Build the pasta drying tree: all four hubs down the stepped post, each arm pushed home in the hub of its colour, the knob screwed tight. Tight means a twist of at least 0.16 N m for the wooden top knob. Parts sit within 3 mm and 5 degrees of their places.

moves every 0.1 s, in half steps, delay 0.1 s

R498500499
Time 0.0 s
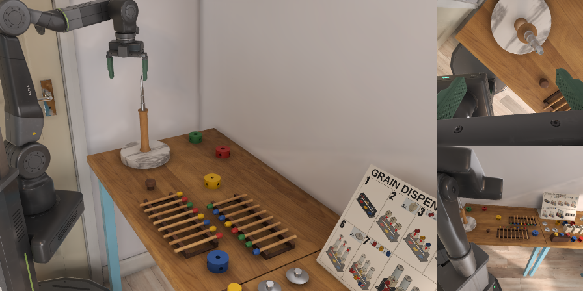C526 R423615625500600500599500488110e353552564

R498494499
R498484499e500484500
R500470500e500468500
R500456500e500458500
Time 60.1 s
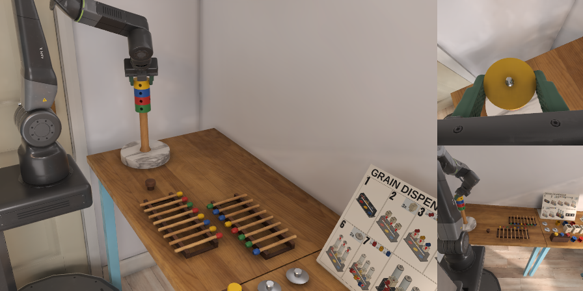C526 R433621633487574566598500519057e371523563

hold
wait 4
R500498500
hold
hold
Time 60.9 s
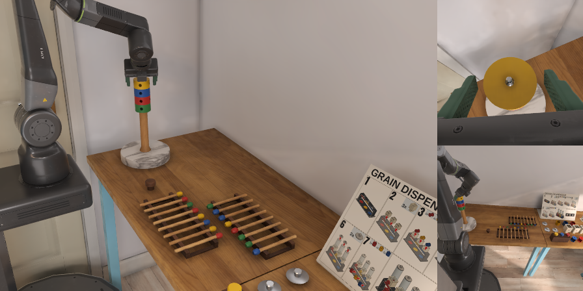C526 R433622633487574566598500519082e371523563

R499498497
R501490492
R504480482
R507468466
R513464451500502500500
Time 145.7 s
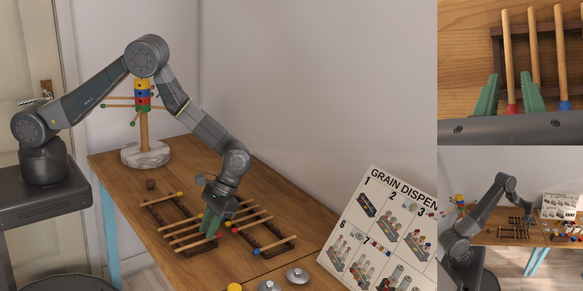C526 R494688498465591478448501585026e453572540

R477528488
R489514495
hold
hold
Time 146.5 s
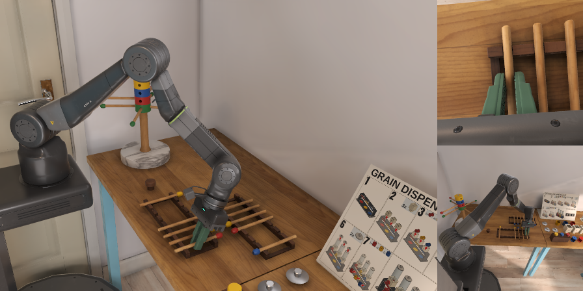C526 R488695495465591479448500585009e454573537

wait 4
R497484501
R497470503501498498500
R493456510501486498500
R490446522500468500500
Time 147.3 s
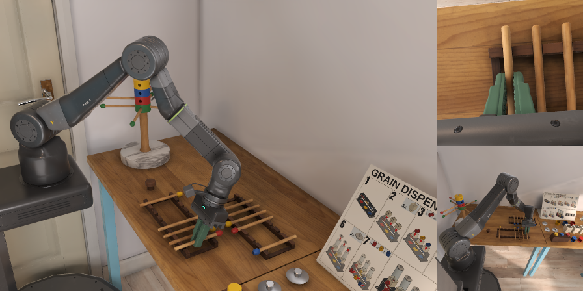C526 R488692495465591479448500585009e452571537

R485440539500448500500
R480438555501432498500
R479438561501424498500
R479440563503422499500
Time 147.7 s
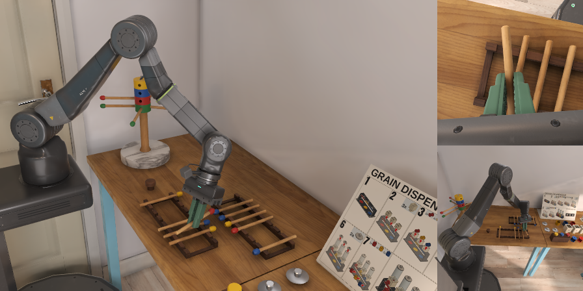C526 R486680503476592469421500561009e443558546

R480444565503422499500
R478446569503422499500
R477448571503422499500
R477448571502422501500
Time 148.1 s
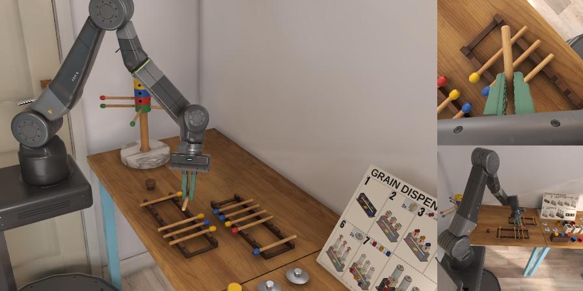C526 R481667517498592462400500506009e427542556

R478450574502422501500
R477452577502422501500
R476454579502422501500
R473456580502422501500
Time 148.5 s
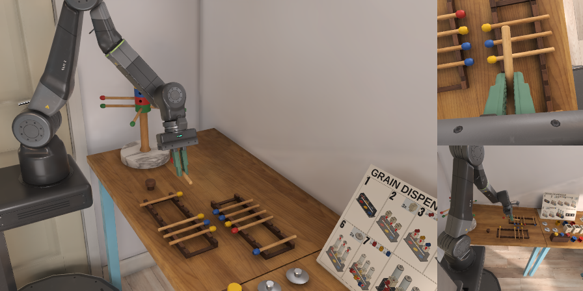C526 R477657533519593468414500449009e408532562

R472460582502422501500
R471462581502420501500
R470464583502420501500
R469466585502420501500
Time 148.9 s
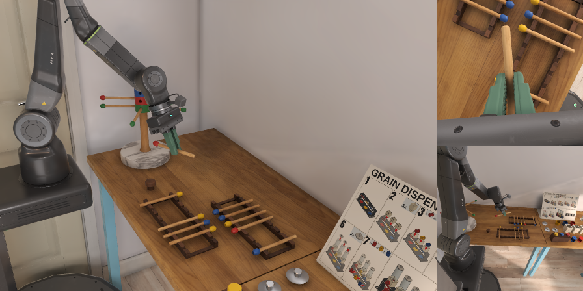C526 R471648551534593484458500409009e390526564

R467470584500420500500
R467474584500420500500
R464476585502420501500
R463476584502420501500
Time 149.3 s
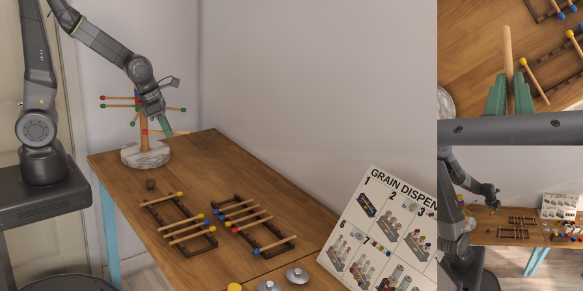C526 R464641568537593506516499401009e375523562

R463478584502418501500
R461480583503418499500
R462482580503416499500
R460482574504418500500
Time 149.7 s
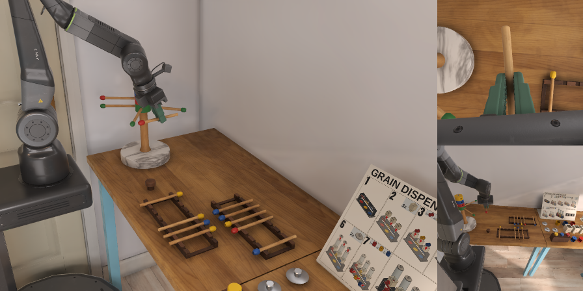C526 R456637586528592526570499428009e369523561

R464484567504426500500
R469486554504438502500
R478490539504456502500
R488494523502474501500
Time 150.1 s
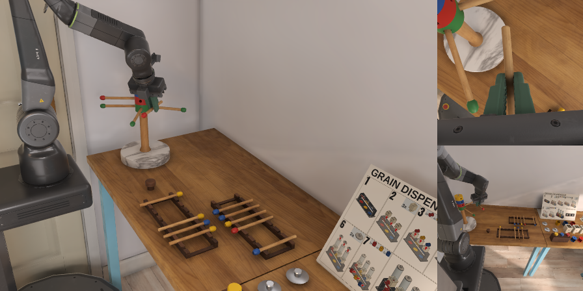C526 R448633600511592539597499475009e370523561

R493496510500488500500
hold
hold
hold
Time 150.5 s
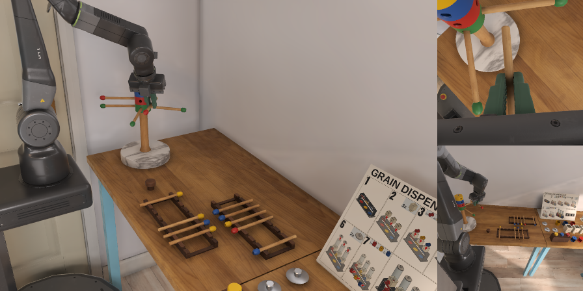C526 R446632603505591540599500487009e370523562

hold
hold
R501502498
hold
R500500500
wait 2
R485504504
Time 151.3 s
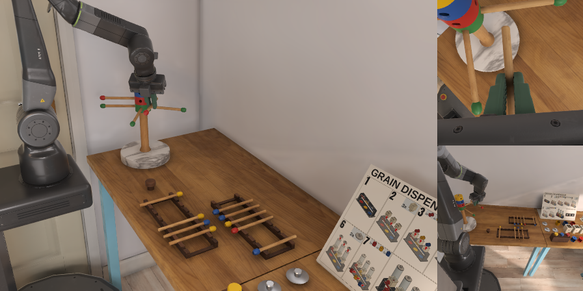C526 R447633603505591540599500487009e371523562

R468510508
R444516512
R429520517
R437518514
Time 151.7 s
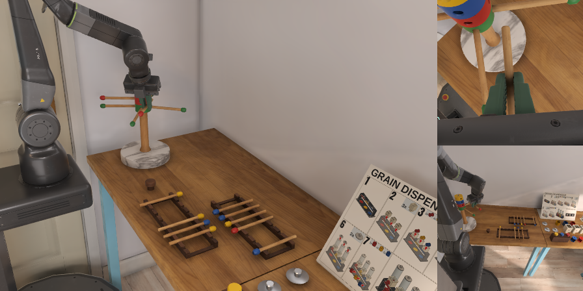C526 R438635605506591540599499487009e365523559

R458512510
R483506510
R496502509
R502500510
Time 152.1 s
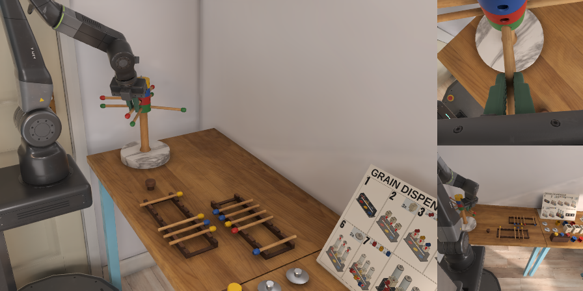C526 R430638607506591540599499487009e362523557

R501500512
R501500512
R502498510
R501498507502502501500
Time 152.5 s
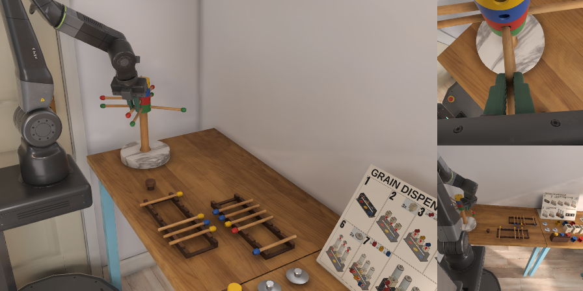C526 R431638609505591540599500487009e363523558

hold
hold
hold
R499500502
R502500505
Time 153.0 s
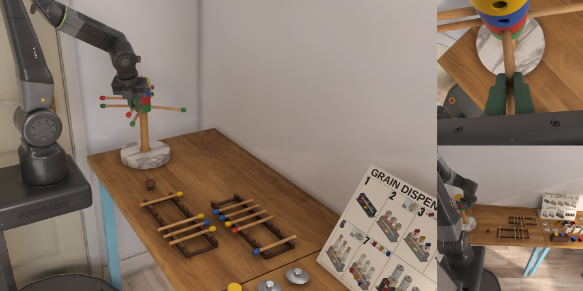C526 R431638610505591541599500486009e364523558

R502498510
R502498510
R500500509
R500500509
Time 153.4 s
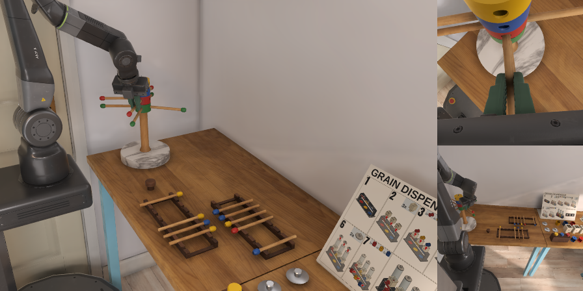C526 R431638612505591540599500487009e364523559

R501498507
R500498504
hold
hold
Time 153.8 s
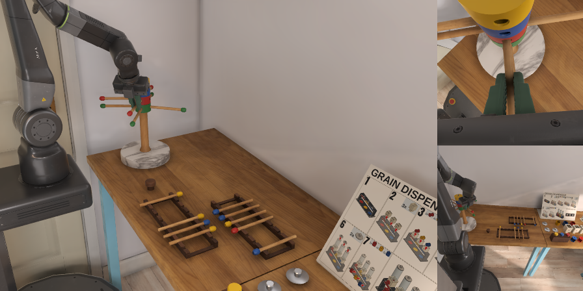C526 R431638613505591540599500487009e365523559

hold
R500500500500500500517
hold
hold
hold
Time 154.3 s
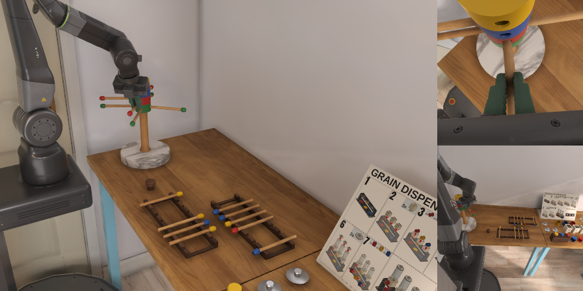C526 R431638613505591540599500487009e365523559

hold
hold
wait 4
R498488495
R500474485
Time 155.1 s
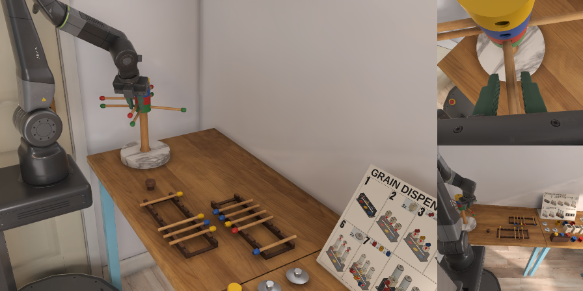C526 R431638613505591540599500487026e365523559

R510464467501502498500
R526460450500506500500
R549464430500512500500
R571476414500518500500
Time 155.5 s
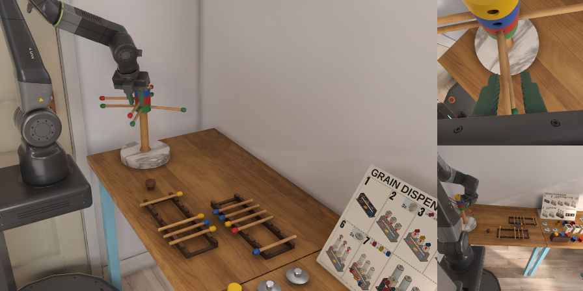C526 R434631607506591540599500485026e360523556

R584490404500522500500
R590502402500524500500
R591518403500526500500
R591532405498528499500
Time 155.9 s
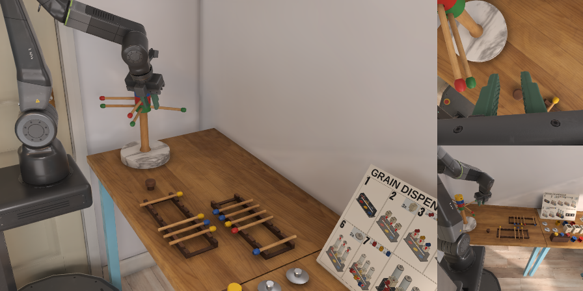C526 R451628587512591540595500470026e366523559

R589546408498530499500
R587556414498530499500
R582568418500530500500
R579576421500530500500
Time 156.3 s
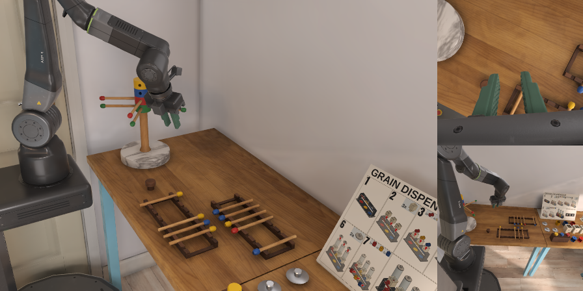C526 R470637567520591536587500451026e386525559

R577582425498530499500
R576584427498528499500
R576584427498526499500
R576584427498524499500
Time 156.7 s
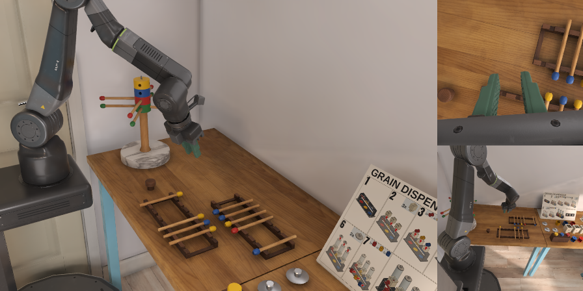C526 R487653551527591532575501433026e410533554

R575580424498522499500
R576576422498522499500
R579570421498520499500
R579566421498518499500
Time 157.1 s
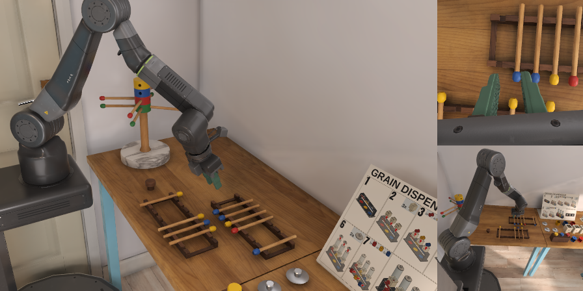C526 R504671534532591526562501422026e430546545

R570554426498516499500
R558542438498512499500
R540528459498508499500
R524518476
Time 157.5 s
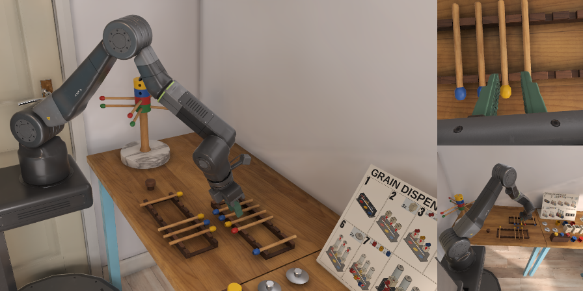C526 R519682518534591522553501415026e443560536

R509506489501502498500
R502500496501502498500
R497498501
hold
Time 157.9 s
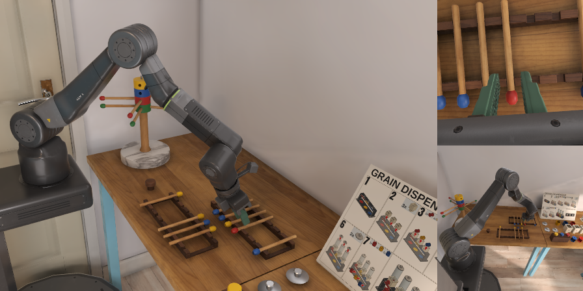C526 R523685514535591522551501414026e446564534

hold
hold
R497496501
R497496503
hold
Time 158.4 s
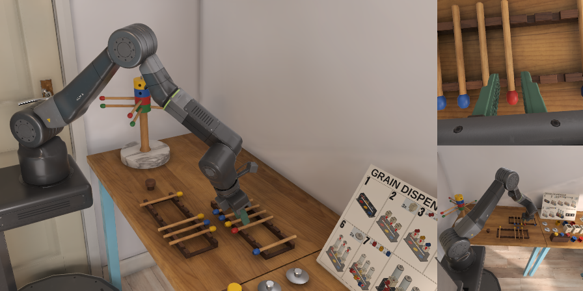C526 R522685514535591521551500414026e446563534

hold
hold
R510504507
R524512515
R537530525
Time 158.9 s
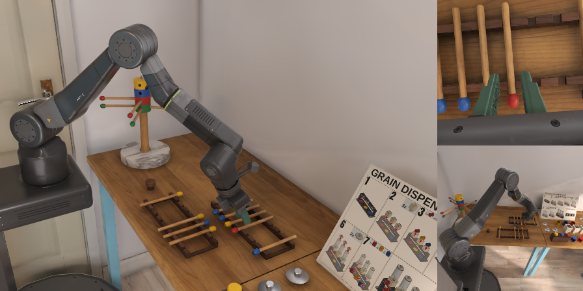C526 R524686516535591521551500414026e446564535

R544542528
R536538523
R520526513
R506510507
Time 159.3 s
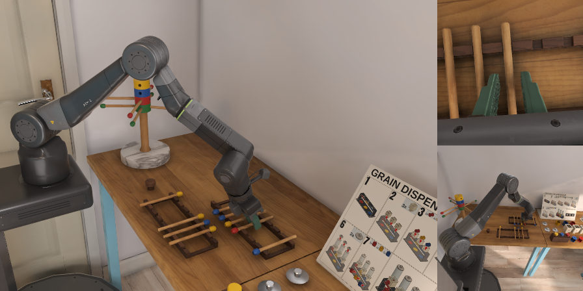C526 R532694520535591521551501414026e453572537

hold
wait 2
R498498499500500500474
hold
hold
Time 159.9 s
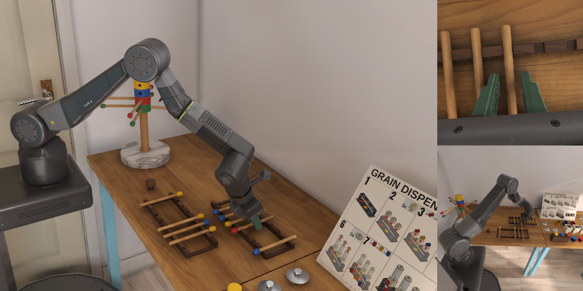C526 R533695521535591521551500414026e454574538

hold
hold
hold
hold
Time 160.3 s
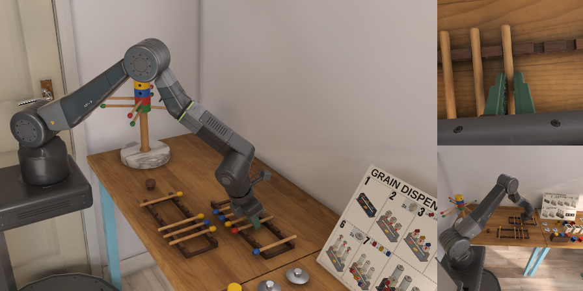C526 R533695521535591521551501414009e454574538

hold
R497484501
R496470505498498499500
R486456518498490499500
R472448533500480500500
R455442557500466500500
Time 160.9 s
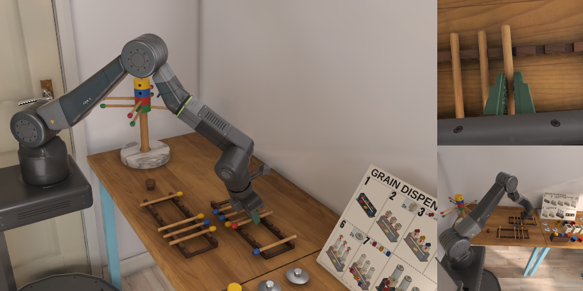C526 R532690522534591522554500416009e452570539

R440442576500452500500
R431442585502446501500
R429444586502442501500
R428446588502440501500
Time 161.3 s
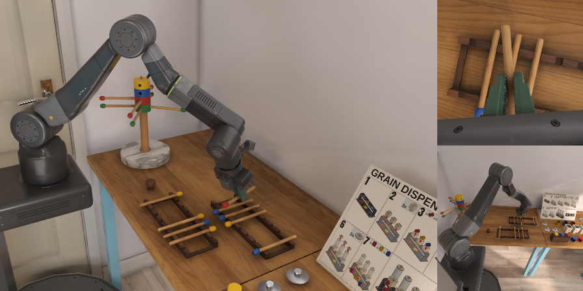C526 R520677537526591531578500437009e443558545

R426446587500440500500
R427446586500438500500
R428446584499436502500
R428448582501436503500
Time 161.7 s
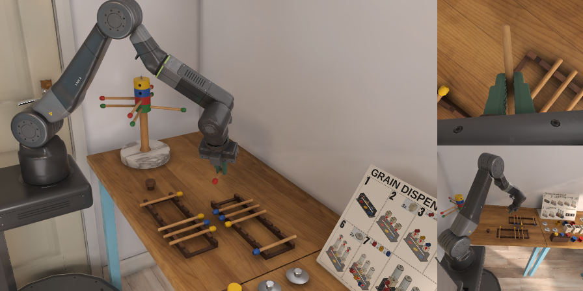C526 R505666556510591540597499477009e434548553

R429450580502434501500
R430452578500432500500
R431452577500432500500
R432452575499430502500
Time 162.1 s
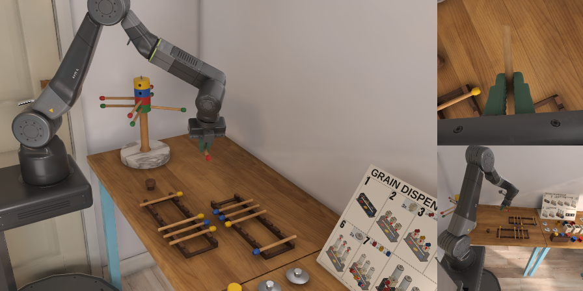C526 R490655573490591539597500526009e425541562

R433454573500430500500
R433456571500430500500
R432454568500432500500
R432454568499432502500
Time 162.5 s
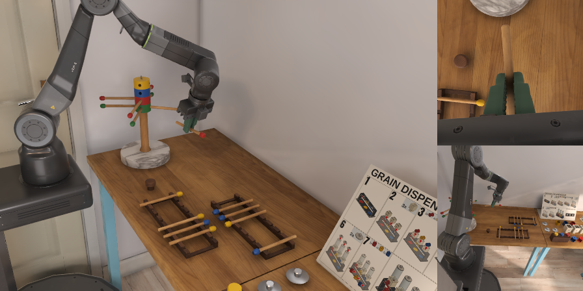C526 R476646589472592528570500571009e417537571

R432456568501434503500
R439460563502444501500
R451466551502454501500
R465476535500468500500
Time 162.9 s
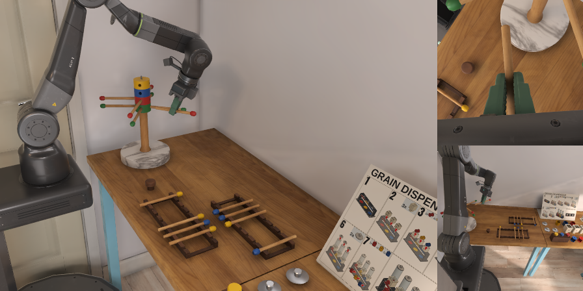C526 R462636603461592512530500596009e408534578

R479486522500482500500
R490492509502492501500
hold
R498500499
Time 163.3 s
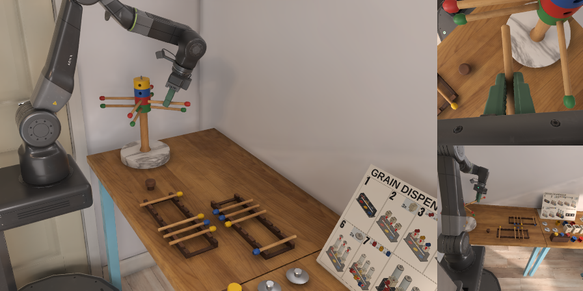C526 R457633609460591505513500599009e404533581

hold
hold
hold
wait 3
R499502508
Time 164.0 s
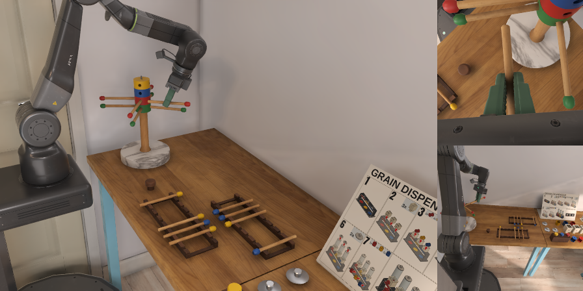C526 R457633609460591506513500599009e404533581

R499506522500498500500
R500510544
R503514563500498500500
R503516571500496500500
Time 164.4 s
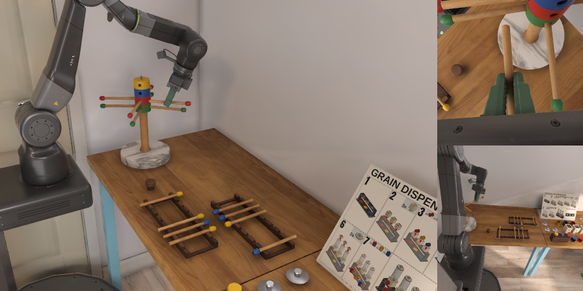C526 R458635615459591505512500599009e406534584

R503516567
R500512548501498498500
R499506528
R494502513
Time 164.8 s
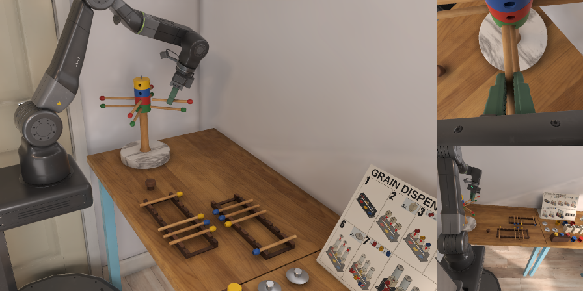C526 R458638628460591504510500600009e409538591

R491500505
R489498500
R487498499
R487498499
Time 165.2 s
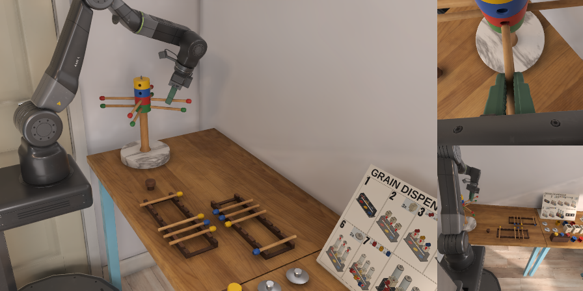C526 R457638629460591504510500600009e408537592

R487498499
hold
hold
hold
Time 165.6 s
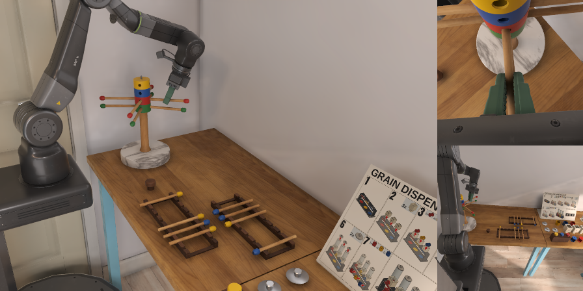C526 R455638629460591504510500600009e407537591

R496500500
R491500500
R489498500
R489498500
R489498500
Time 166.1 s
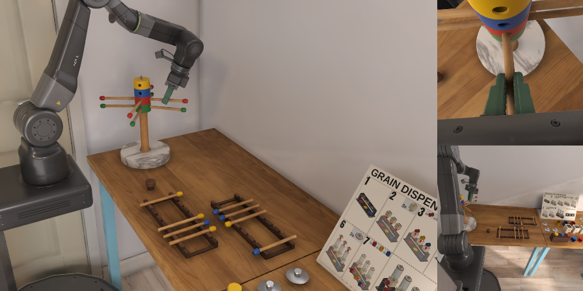C526 R454638630460591504510500600009e406536591

R489500500
R489500500
hold
hold
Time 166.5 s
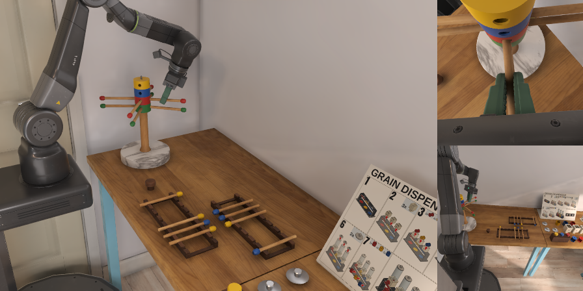C526 R452638630460591504510500600009e405536591

hold
R498498499500500500517
hold
hold
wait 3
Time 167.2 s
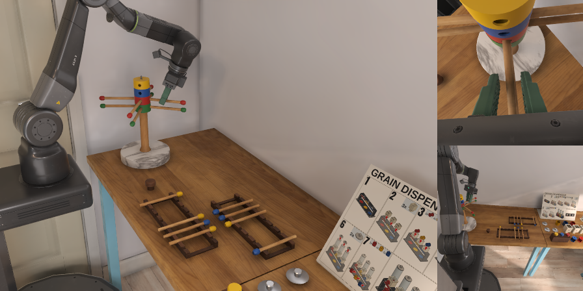C526 R452638630460591504510500600026e405536591

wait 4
R505488498
R511476494
R521464483500506500500
R532458468500514500500
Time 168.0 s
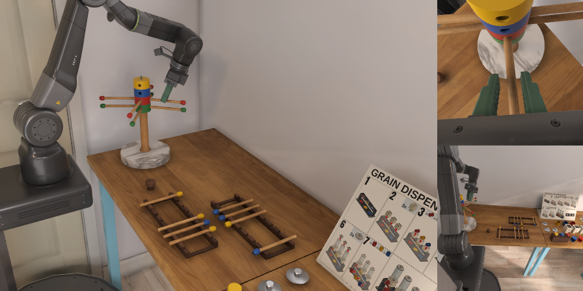C526 R454635629460591504510500599026e405535590

R543462443503526499500
R549470419503538499500
R554482404501546498500
R557490401501550498500
